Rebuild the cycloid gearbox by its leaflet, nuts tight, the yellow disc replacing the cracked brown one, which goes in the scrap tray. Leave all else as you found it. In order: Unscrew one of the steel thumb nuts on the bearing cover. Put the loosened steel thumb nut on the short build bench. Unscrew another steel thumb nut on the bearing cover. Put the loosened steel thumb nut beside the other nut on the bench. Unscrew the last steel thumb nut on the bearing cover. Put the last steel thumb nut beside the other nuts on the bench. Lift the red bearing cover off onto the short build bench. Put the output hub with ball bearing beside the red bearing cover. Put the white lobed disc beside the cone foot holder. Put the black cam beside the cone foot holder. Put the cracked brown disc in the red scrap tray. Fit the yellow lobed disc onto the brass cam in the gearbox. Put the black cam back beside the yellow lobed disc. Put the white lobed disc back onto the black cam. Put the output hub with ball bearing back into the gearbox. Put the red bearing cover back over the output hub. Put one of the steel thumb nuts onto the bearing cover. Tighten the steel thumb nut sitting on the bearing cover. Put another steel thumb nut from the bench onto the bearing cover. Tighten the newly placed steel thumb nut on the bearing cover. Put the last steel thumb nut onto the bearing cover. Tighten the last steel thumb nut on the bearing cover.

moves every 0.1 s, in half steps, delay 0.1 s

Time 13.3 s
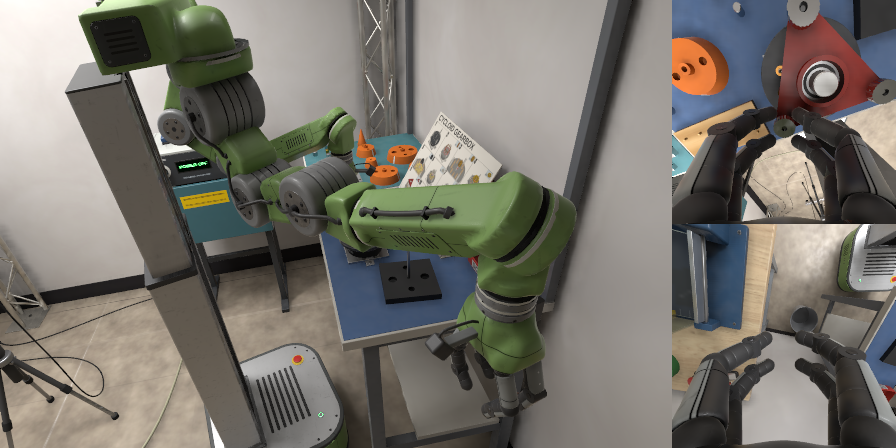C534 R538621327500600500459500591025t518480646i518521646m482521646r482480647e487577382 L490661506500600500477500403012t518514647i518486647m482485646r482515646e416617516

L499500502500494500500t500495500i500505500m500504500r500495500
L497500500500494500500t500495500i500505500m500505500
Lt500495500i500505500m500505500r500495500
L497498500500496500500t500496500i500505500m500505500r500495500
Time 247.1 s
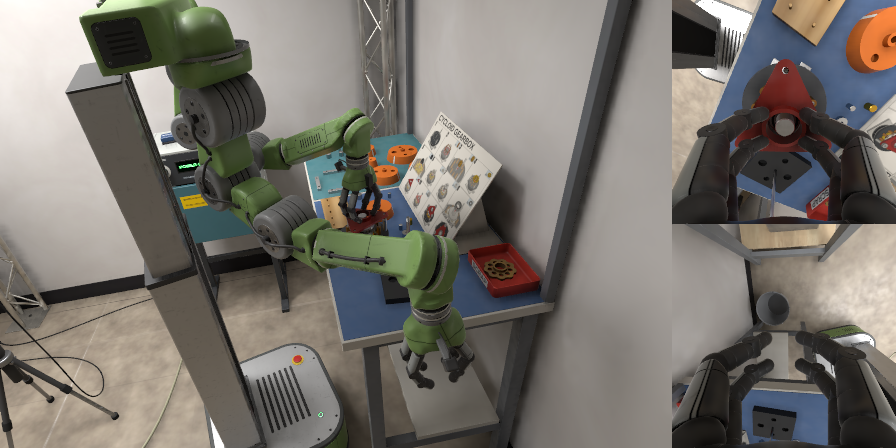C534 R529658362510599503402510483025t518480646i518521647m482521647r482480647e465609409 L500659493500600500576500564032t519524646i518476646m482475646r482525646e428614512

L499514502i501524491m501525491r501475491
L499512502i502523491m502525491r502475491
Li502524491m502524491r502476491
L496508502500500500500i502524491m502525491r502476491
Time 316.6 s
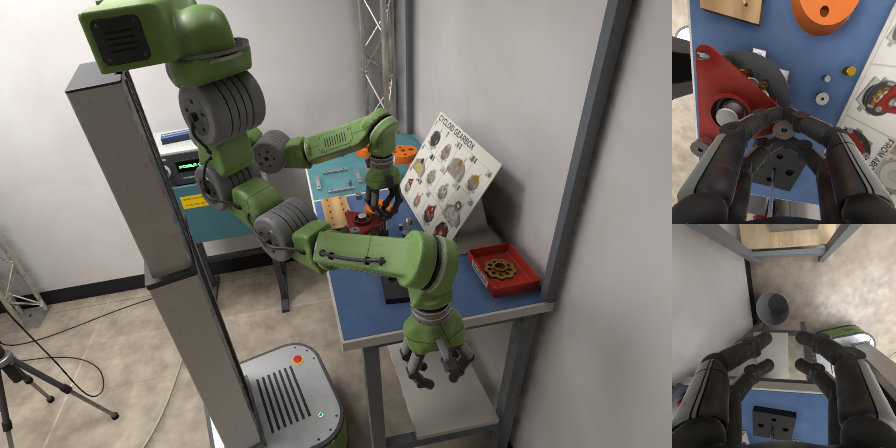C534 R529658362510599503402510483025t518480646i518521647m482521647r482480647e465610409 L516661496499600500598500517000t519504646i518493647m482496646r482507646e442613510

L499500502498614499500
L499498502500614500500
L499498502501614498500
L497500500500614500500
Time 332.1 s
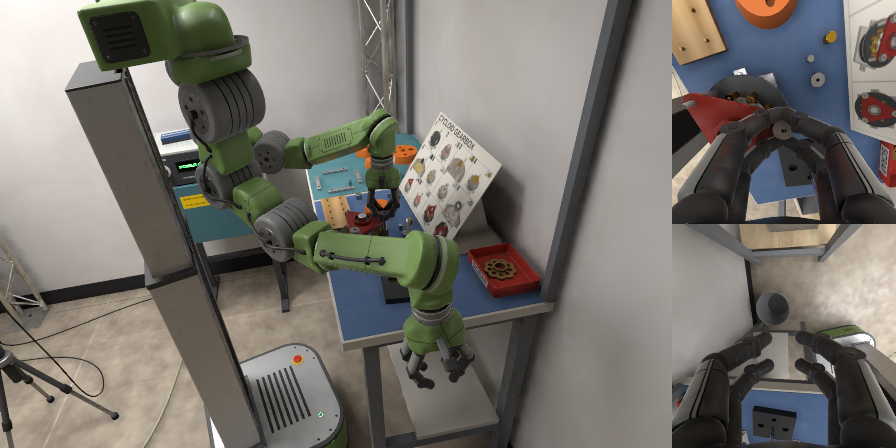C534 R529658362510599503402510483025t518480646i518521647m482521647r482480647e465610409 L516661496500600500597500477000t519502646i518495646m482494646r482506646e442613510

L499500502500616500500
L497500500500614500500
L497498500498614499500
L497498500498614499500
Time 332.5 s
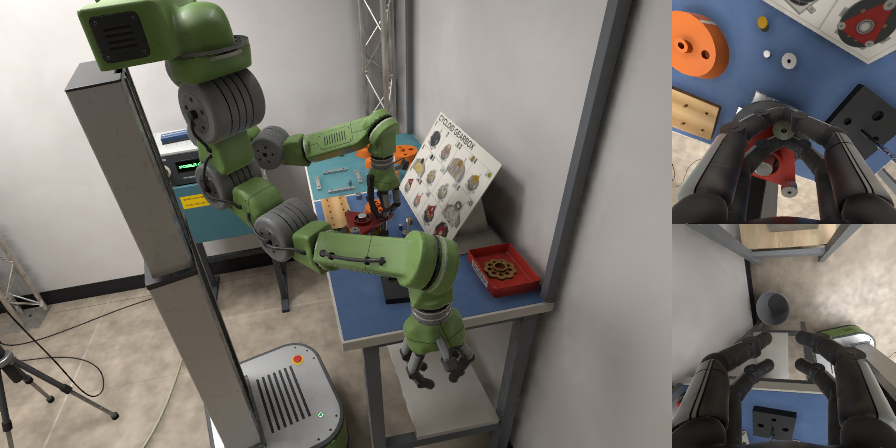C534 R529658362510599503402510483025t518480646i518521647m482521647r482480647e465610409 L516661496499600501538501408000t519502646i518495646m482494646r482506646e441609510

L496498502500614500500
L496498502500616500500
L497500500500608500500
L496500502498568499500
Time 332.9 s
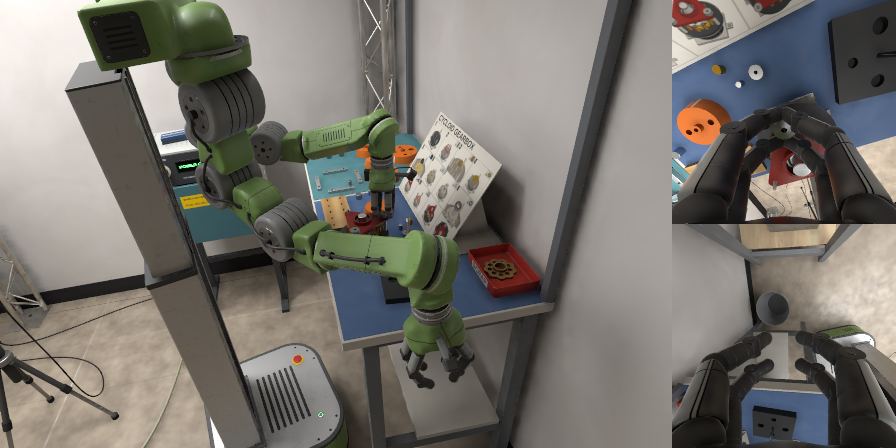C534 R529658362510600503402510483025t518480646i518521647m482521647r482480647e465610409 L516661496500600500456500410000t519502646i518495646m482494646r482506646e441606510

hold
Lt500494497i500511495m500510496r500489495
L499498502t500493497i500512494m500511495r500487494
Lt500493496i500513493m500512494
Li500513494
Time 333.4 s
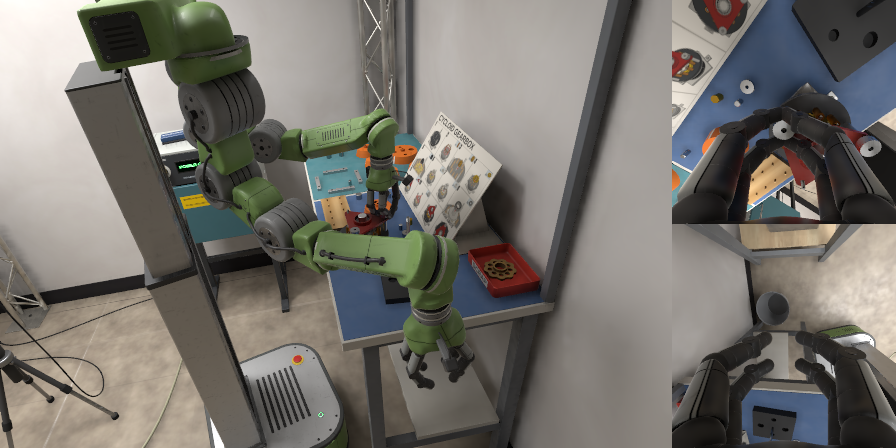C534 R529658362510599503402510483025t518480646i518521647m482521647r482480647e465610409 L516661496500600500439500421000t519502646i518494647m482494646r482506646e440606511

L497498500500498500500t499497498i500508496m500507497r500492496
L497498500500488500500t499506500i500498499m500498500r500502499
L497498500500450500500t499512501i500492500m500491501r500508500
L497498500500410500500i500490501r500509501
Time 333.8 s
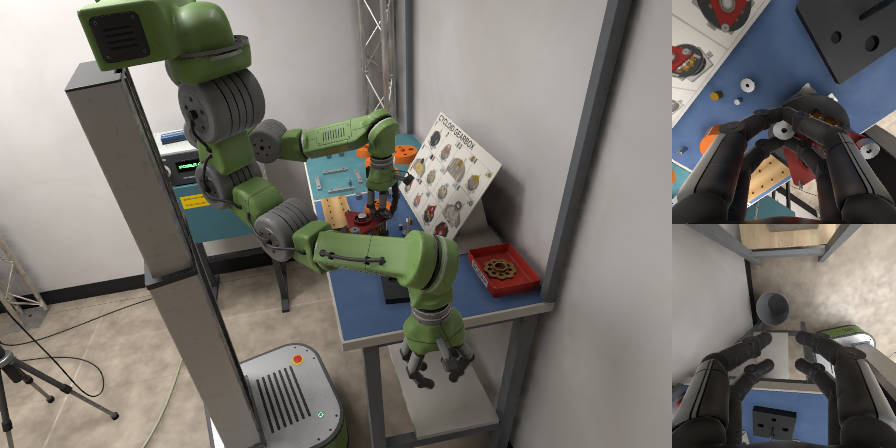C534 R529658362510600503402510483025t518480646i518521647m482521647r482480647e465610409 L516661496500600500453500412000t518508646i518493646m482492646r482508646e441606511

L496500502501390498500t500510501i500490501m500492501r500508501
L496500502500384500500t500503500i500495500m500496500r500504500
L499498502500384500500i500499500m500499500r500501500
L499498502500384500500t500499500
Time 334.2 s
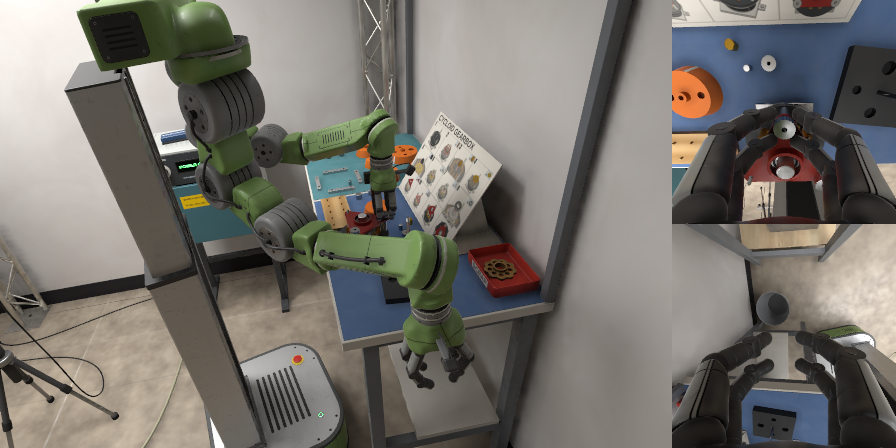C534 R529658362510599503402510483025t518480646i518521647m482521647r482480647e465610409 L516661496500600500533500406016t518516647i518484646m482485647r482515646e441610510

L497500500500384500500
L497498500500384500500
L497498500500384500500
L497498500500384500500
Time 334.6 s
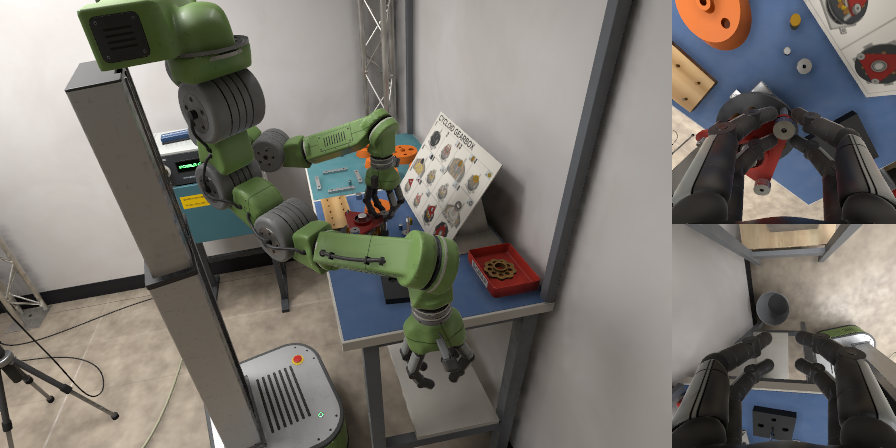C534 R529658362510599503402510483025t518480646i518521647m482521647r482480647e465610409 L516661496500600500588500453014t518515647i518485646m482485647r482515647e441612510

L499498502500384500500
L499498502500384500500
L497500500500386500500
L497500500500386500500
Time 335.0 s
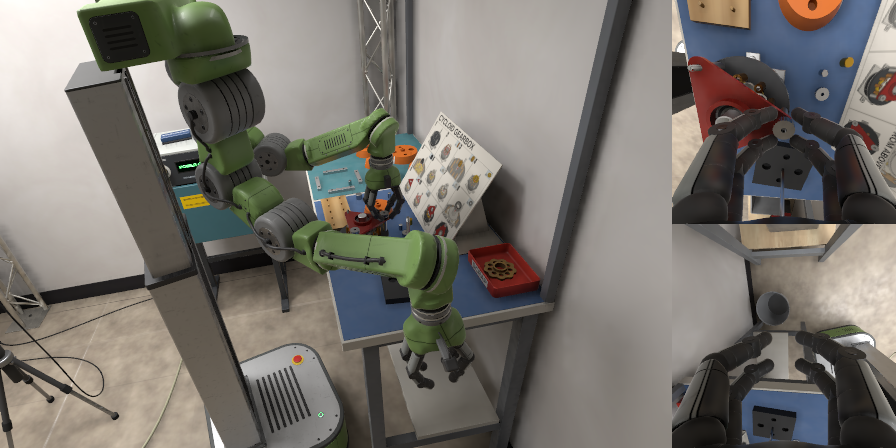C534 R529658362510599503402510483025t518480646i518521647m482521647r482480647e465610409 L516661496500600500589500545014t518515647i518485646m482485647r482515647e442617510

L497500500500384500500
L499498502500384500500
L496498502500386500500
L496498502500384500500
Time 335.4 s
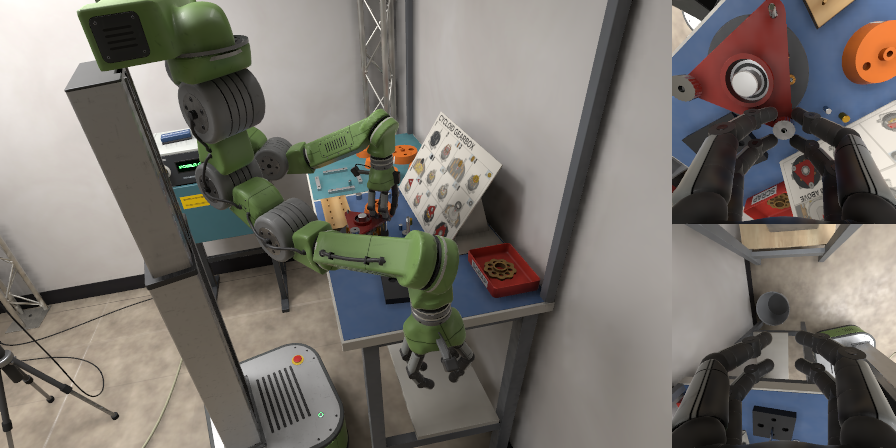C534 R529658362510599503402510483025t518480646i518521647m482521647r482480647e465610409 L516661496500600500535500594014t518515647i518485646m482485647r482515647e443619510

L497500500500384500500
L499498502500384500500
L499498502500384500500
L497498500498384499500
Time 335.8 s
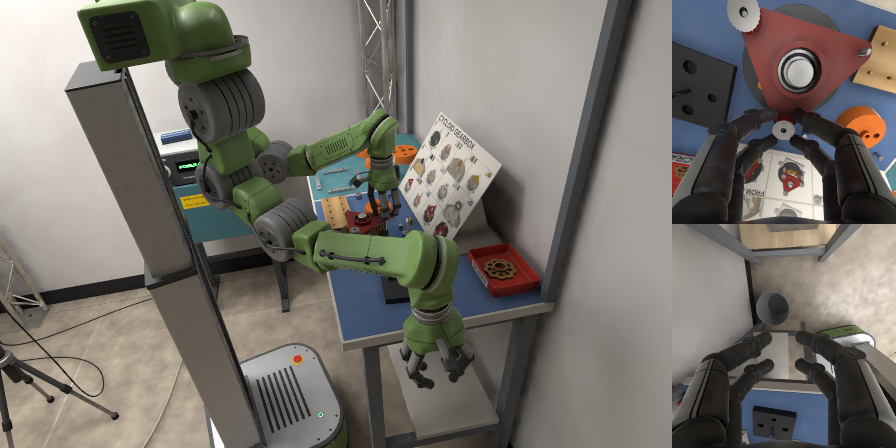C534 R529658362510599503402510483025t518480646i518521647m482521647r482480647e465610409 L516661496500600500443500582014t518515647i518485646m482485647r482515647e444622510

L497498500498386499500
L496500502500384500500
L499498502500384500500
L497498500500386500500
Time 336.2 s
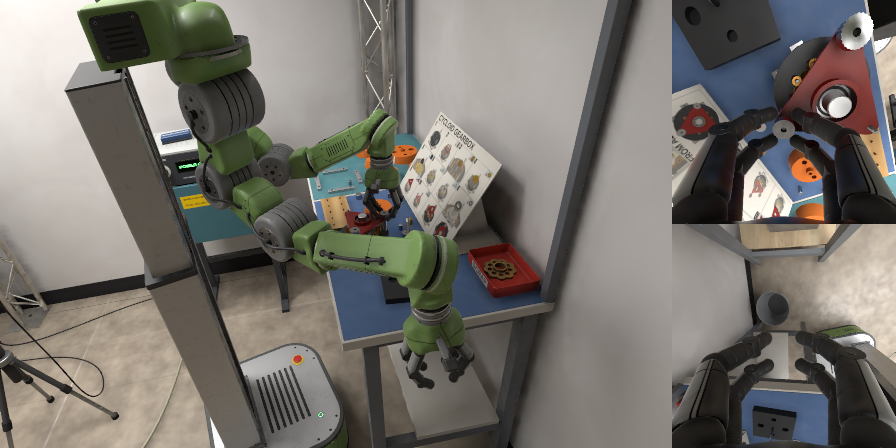C534 R529658362510599503402510483025t518480646i518521647m482521647r482480647e465610409 L516661496500600500401500512014t518515647i518485646m482485647r482515647e444624510

L497498500500384500500
L497498500500392500500
L497498500498432499500
hold
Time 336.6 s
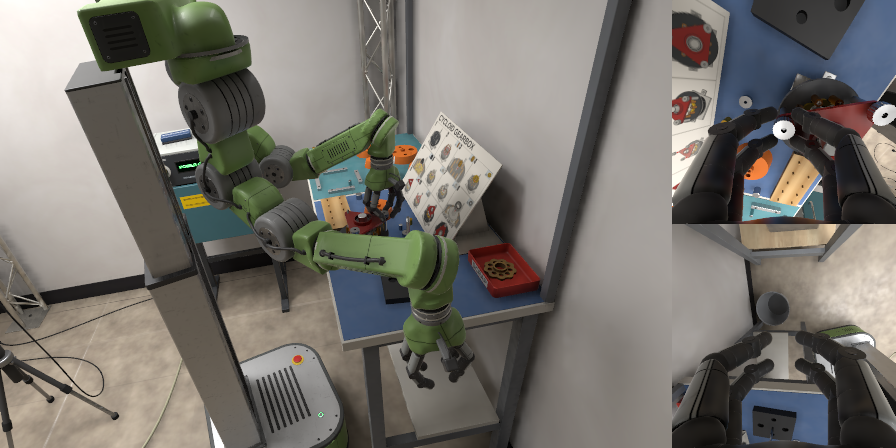C534 R529658362510599503402510483025t518480646i518521647m482521647r482480647e465610409 L516661496500600500417500444014t518515647i518485646m482485647r482515647e445625510

L497500503500496500500
hold
hold
L497498500500504500500t500497500i500502500m500503500r500497500
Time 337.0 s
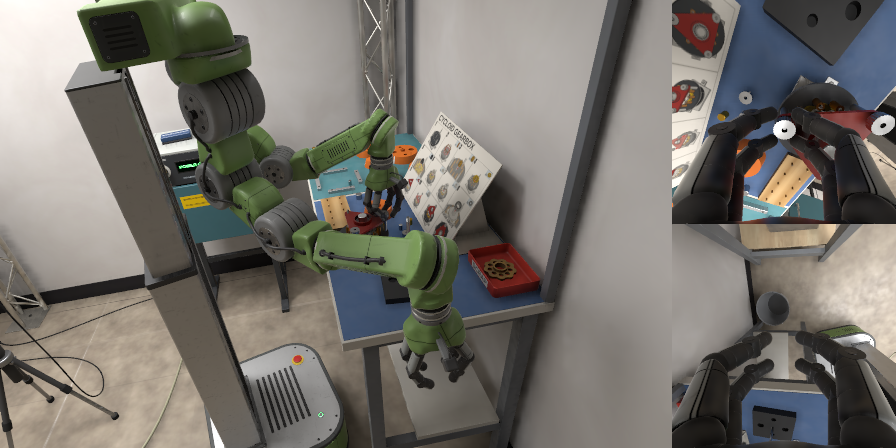C534 R529658362510599503402510483025t518480646i518521647m482521647r482480647e465610409 L516661496500600500419500442014t518515647i518485646m482485647r482515647e445625510

L497498500500506500500t500495500i500505500m500505500r500495500
L497498500500506500500t500495500m500505500r500495500
L497498500500506500500t500495500i500505500m500505500r500495500
Lt500495500i500505500m500505500r500495500
